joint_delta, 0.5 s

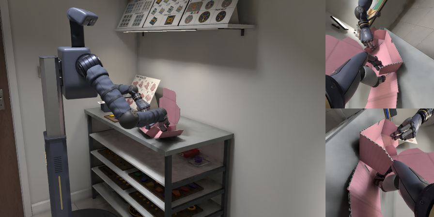R joints 26 40 -49 95 66 -36 -73, 535 -122 871, 56 6 -83, -1 100 6, 0, tips 14 40 124, 24 52 124, 6 53 124, -10 43 56, -22 42 51. L joints 30 43 -50 105 72 -53 -49, 469 103 916, 21 -9 -97, -10 99 -11, 22, tips 15 -28 124, 24 -65 125, 6 -65 125, -10 -42 61, -22 -40 55. Torso joints 810. Base. Camera -213 -1735 1457, 40 89 -23, 91 -41 0

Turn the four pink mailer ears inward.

R501495495484506500491500t504520492i498492497m499492496r500500500l500500500 L486510500532454513538484t501491499i499505499m500505499r500501504l501500503 B500500500
